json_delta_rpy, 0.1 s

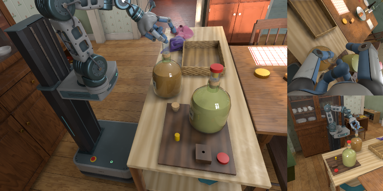R 478 107 334, 65 16 -74, 25 -97 0, 17, tips 0 -18 158, 56 0 158, 0 18 158, 24 0 98. Base. Camera 590 -712 705, -23 71 -66, 97 21 -12

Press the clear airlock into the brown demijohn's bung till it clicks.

{"arm": {"position": {"x": 0.0, "y": 0.0, "z": -4.0}}}
